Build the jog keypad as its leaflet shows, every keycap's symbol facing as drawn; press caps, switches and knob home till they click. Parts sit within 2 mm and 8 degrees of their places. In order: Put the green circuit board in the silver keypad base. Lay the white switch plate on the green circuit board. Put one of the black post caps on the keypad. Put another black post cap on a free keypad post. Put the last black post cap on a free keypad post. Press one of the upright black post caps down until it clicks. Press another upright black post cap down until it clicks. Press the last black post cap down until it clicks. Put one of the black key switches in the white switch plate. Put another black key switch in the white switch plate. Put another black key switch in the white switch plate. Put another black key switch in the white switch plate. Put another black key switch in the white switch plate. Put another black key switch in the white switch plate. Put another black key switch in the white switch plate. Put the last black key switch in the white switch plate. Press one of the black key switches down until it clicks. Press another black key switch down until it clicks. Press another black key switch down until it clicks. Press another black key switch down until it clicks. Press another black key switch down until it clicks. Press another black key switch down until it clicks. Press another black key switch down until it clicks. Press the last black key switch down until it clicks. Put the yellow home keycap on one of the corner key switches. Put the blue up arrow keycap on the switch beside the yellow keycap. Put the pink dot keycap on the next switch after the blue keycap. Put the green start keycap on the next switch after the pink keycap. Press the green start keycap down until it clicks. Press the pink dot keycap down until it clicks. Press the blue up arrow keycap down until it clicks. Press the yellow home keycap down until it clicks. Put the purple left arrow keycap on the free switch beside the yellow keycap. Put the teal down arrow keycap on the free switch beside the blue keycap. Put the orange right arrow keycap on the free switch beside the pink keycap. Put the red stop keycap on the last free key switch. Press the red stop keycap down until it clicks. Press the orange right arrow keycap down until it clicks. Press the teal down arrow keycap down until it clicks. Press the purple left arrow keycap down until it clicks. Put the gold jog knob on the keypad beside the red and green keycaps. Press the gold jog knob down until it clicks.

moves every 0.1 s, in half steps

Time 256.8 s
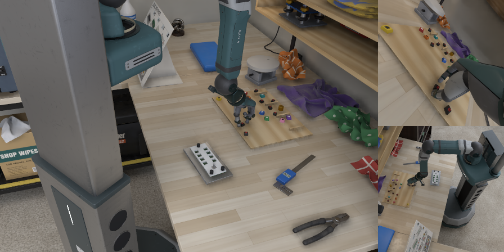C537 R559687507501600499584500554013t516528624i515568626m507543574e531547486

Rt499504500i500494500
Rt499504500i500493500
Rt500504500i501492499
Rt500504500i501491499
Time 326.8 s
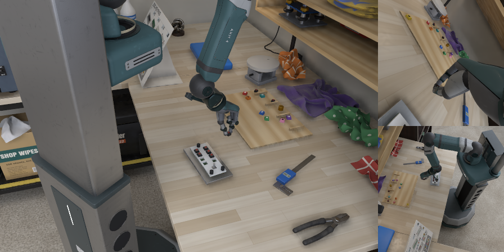C537 R539677478509599487582500558001t516535624i516558626m506545563e536539476

R425502413500516500500
R425502413500518500500
R426504415500520500500
R431508422500522500500
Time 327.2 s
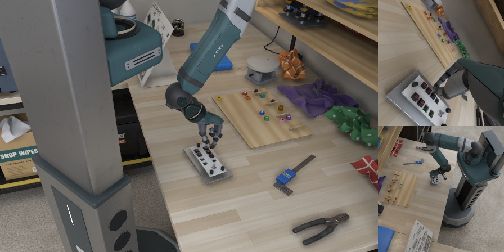C537 R523678461507599486589500546001t516535624i516558626m506545563e540548466

R451514444498518500500
R471520466498510500500
R487518482498506500500
R491512490
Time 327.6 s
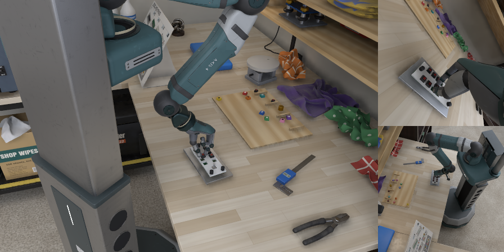C537 R517681455506599486592500539001t516535624i516558626m506545563e541557458

hold
R498502499
hold
hold
hold
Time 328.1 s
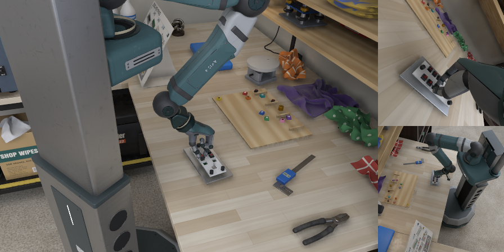C537 R517681454506599485592500539001t516535624i516558626m506545563e541558458

R502504500500502500500
R502506500
R502508500
R502506501
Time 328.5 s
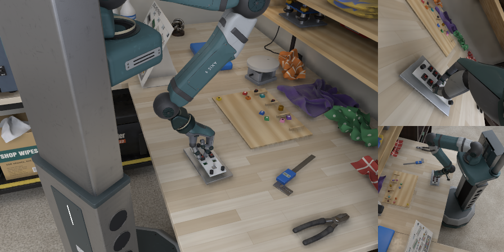C537 R517683454506599486592500539001t516535624i516558626m506545563e541559457

R500506502
hold
R500502500
hold
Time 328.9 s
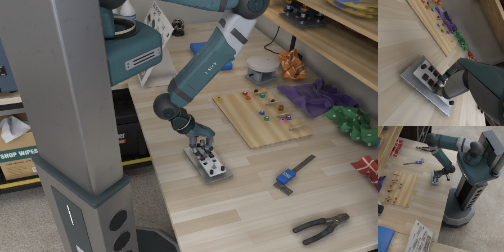C537 R517683454506599486592500539001t516535624i516558626m506545563e541560457

hold
Rt501505498i501495498
Rt500501500i500499500
Rt500498500i500502500
Rt500496500i499504500
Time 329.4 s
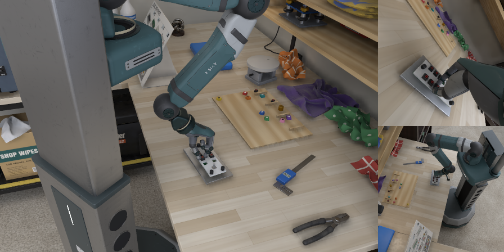C537 R517683454506599486592500539003t516534625i516559626m506545563e541560457

Rt500493500i499508500m500500502
Rt500493500i499508500m500497504
Rt500496500i500505500m500500505
Rt500499500m500498505
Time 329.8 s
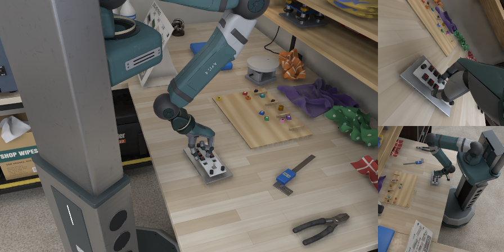C537 R517683454506599486592500539012t516527625i515566626m507543566e541560457

Rm500500507
Rm500500505
Ri499499499m500501504
hold
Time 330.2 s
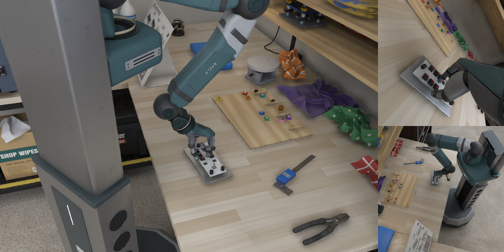C537 R517683454506599486592500539012t516527625i515566626m507543572e541560457

R500496500m500500502
R500492500
R500492500
R500496500i500500501
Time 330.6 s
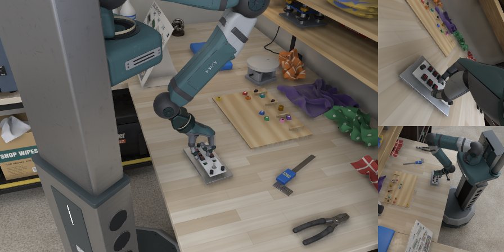C537 R517682454506599486592500539012t516527625i515566625m507543574e541559457

R500498500
hold
Ri500499500
R506492507502500500500t499498500i500502500
R514478517504500501500
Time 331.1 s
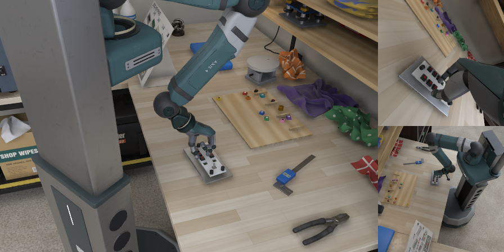C537 R518681455506599486592500539012t515527625i515566626m507543574e541558458

R534474539508500500500t500498500
R559482566516500500500
R577492588521502501500
R584496597521504501500
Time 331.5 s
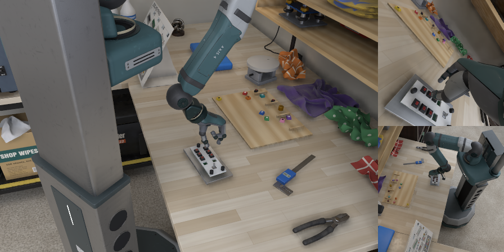C537 R526678464506600494592497538015t515525625i515568626m507543574e540548467

R586498598523508503500
R586498598523510503500
R584498597523512503500
R584498597524512504500
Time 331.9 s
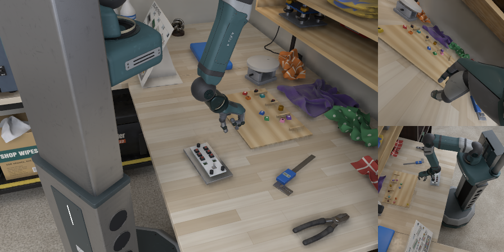C537 R544678484504599509594493532015t515525625i515568626m507543574e536542477

R584500597522514505500
R584500597524514504500
R583500595524516504500
R584500597524516506500
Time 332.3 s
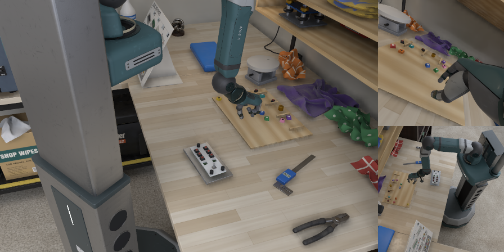C537 R563678507502596527598492520015t515525625i515568626m507543574e533542483

R585500596522516507500
R585500594522516507500
R585500593524518506500
R583504593524518506500
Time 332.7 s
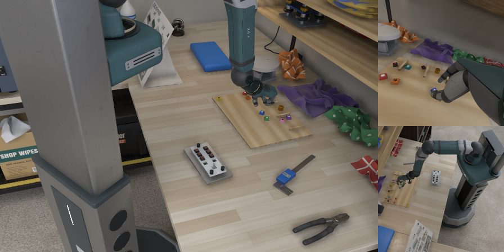C537 R581678528501591542600496507015t515525625i515568626m507543574e531548487

R576510584522516507500
R559516566518512506500
R539516540511508503500
R524512521506504501500
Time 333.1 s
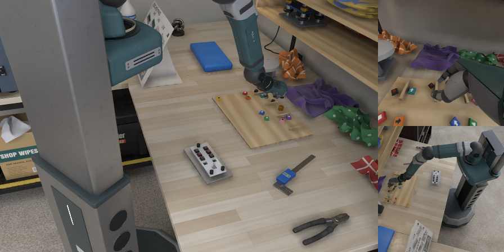C537 R593680543501585553600500498015t515525625i515568626m507543574e528560488

R512506507504502499500
hold
hold
R500502498500500500500
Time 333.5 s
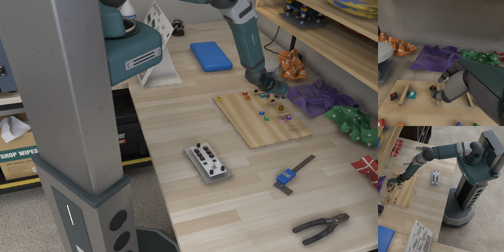C537 R595681544502584555600500497015t515525625i515568626m507543574e528563488

hold
R504506507
R512518524500498500500
R513526528
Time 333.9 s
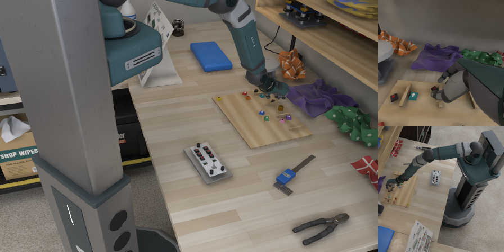C537 R596683547501584555600500498015t515525625i515568626m507543574e527566488

R506530517500498500500
R501522504
hold
hold
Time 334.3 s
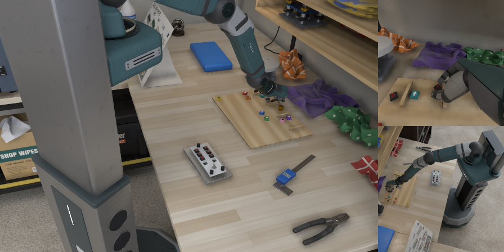C537 R597687548501584554600500498015t515525625i515568626m507543574e525573488

hold
Rt500506500i501493500
R500500500
Rt500506500i501493500
Rt499505500i500493500
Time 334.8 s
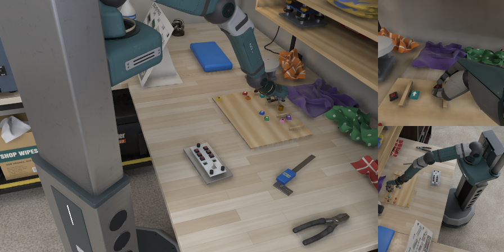C537 R597687548501584555600500498006t515531625i516561626m507543574e525573488

Rt499505500i500493500
Rt500505500i501493500
Rt501502499i501495498
Rt501504498i501494497m500500498
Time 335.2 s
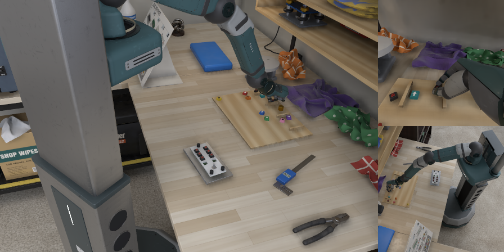C537 R597687548501584555600500498002t515533625i516557626m507543574e525573488

Rm500500497
Rt500507499i500495499m500500497
R496500501t500506499m500500497
R488500501500498500500
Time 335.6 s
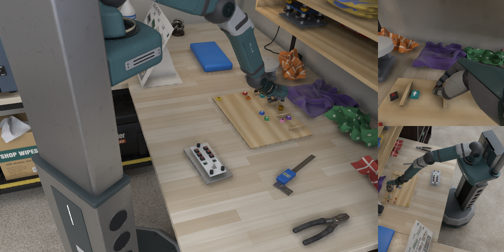C537 R596687548501584555600500498001t515534625i516557626m507544571e525573488

R479502499i501494498m500500497
R471502499500498500500
R467502500500496500500
R465502500
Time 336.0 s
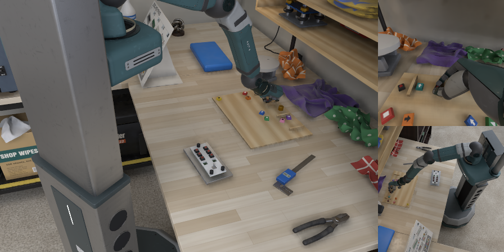C537 R590687548500584555600500500001t515534625i516556626m507544568e525570489

R465502500500496500500
R467502502
R471500501500496500500
R482500502
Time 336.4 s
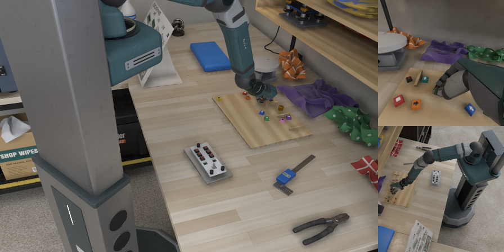C537 R584687548499584555600499502001t515534625i516556626m507544568e525566491

R492502502
hold
hold
R500500502490494500500
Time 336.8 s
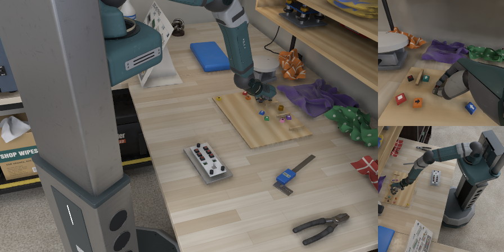C537 R584687548499584554600500503001t515533625i516556626m507544568e524566492

R501500504482486500500
R501498506475478498500
R501498506472474496500
R501498506470470495500
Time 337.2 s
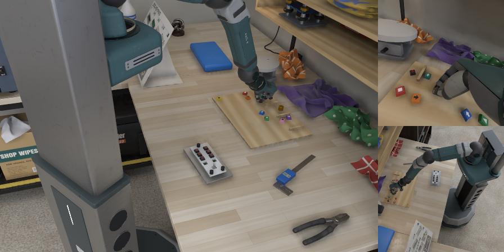C537 R584687548493592538598500519002t515533625i516556626m507544568e525564492

R501498506469466491500
R502498508469460489500
R500500508468458487500t502506499i501495499
R498500509468454485500
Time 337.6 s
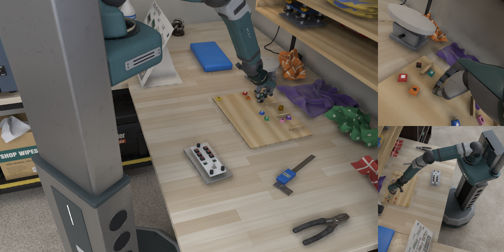C537 R584687549493599514589500545002t515533625i516556626m507544568e524563493

R498500507469454483500
R495502505472454480500
R495502505476454479500
R495502503478456479500
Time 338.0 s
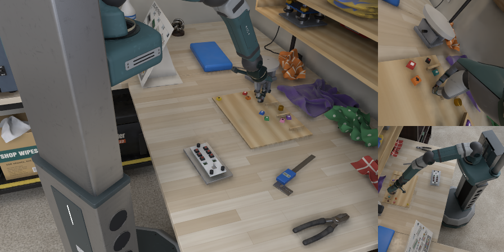C537 R584686549506600494569500572001t516534625i516557626m507544568e523563495

R495504503480460478500
R494504501485464479500
R494504501487470481500
R496504501493482487500t499505498
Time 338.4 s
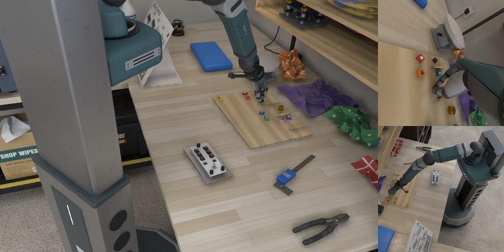C537 R584686549523597487550500587001t516534625i516557626m507544568e522563496

hold
hold
hold
R501502498t500504499i500495498
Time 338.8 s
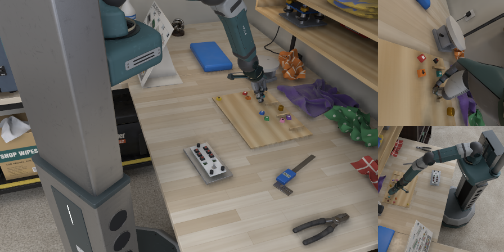C537 R583686549524596487549500587001t515534624i516557626m507544568e522563496

R501500498t500501500i500498500
Rt500499500i500501500
R502500500500502502500t500497500i500503500
R502500500504512509500t500495500i500505499
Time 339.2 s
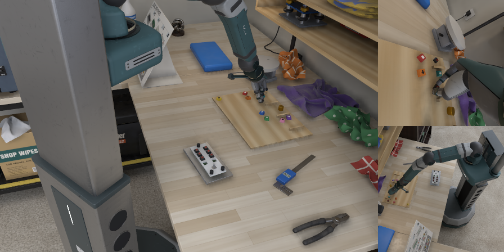C537 R584686549523596487550500587003t515532625i516558627m507544568e522563496

R504500499510522514500t500487500i499516499m500500502
R503500497507518511500t500491500i499513499m500499503
Rt500496500i499508500m500499504
R500500500i500501500
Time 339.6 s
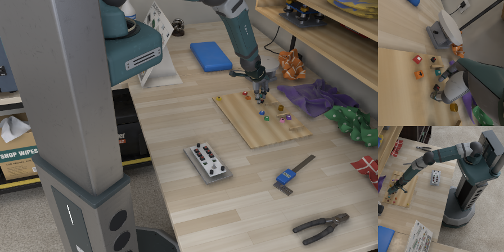C537 R584687549515598489558500581019t515523625i515572626m507542571e522563495

R500500502500500500500i500498500m500500502
Rm500501502
hold
R500500498500502500500
R503502495503508503500
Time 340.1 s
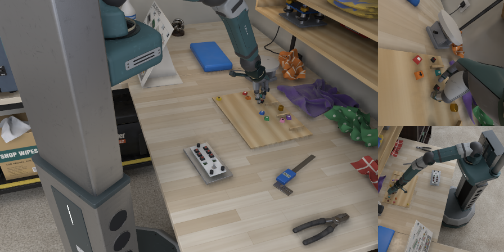C537 R584687549515598489559500581017t515524625i515570626m507543574e522563495

R507502494506514507500
hold
R501500498502504501500
hold
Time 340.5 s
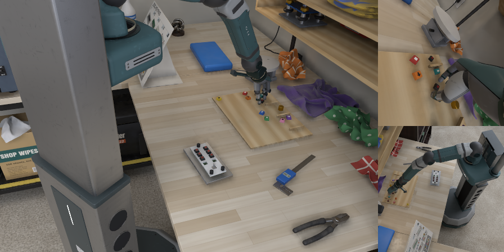C537 R584687548511599491564500577017t515524625i515570626m507543574e523564495

hold
Rt500506500i500494500
hold
Ri500494500
Rt500505500i501494500
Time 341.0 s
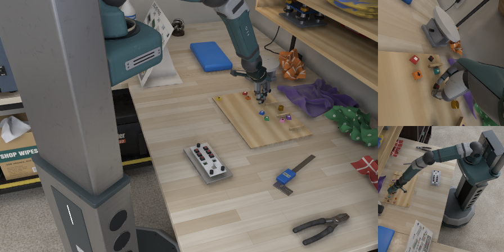C537 R585687548511599491564500577010t515529625i515565626m507543574e523564495

Rt500505500i501494500
Rt500505500i501494500
Rt500505500i500494500
Rt500501500i500497500
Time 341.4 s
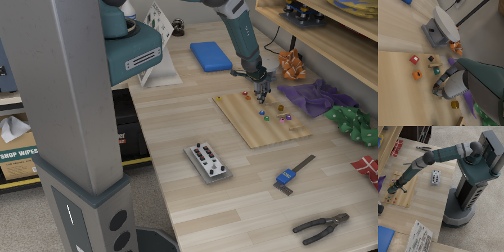C537 R585687548511599491564500577003t515533625i516559626m507543574e523564495

Rt500505498i500495498
Rt501509497i502492497m500500497
Rt501512496i502490496
R500498500m500500497
